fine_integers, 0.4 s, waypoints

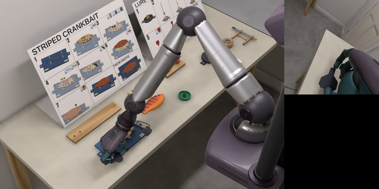R 442 273 55, -4 1 -100, 24 97 0, 30, tips 16 16 108, 16 76 108, 6 45 63, -10 42 56, -22 42 51. Base. Camera -216 1012 1408, 41 -57 -71, -80 -59 1
44154,27313,5478,-3719,-30839,-14,3021,1611,1569,10799,1604,7632,10791,645,4547,6252,-1003,4219,5607,-2195,4205,5058,0,0,0

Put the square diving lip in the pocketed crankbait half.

43698,18703,5509,-9893,-34170,2282,1494,1609,2361,10606,1709,6894,10515,648,4549,6243,-1051,4169,5678,-2159,4206,5045,17,-7,0
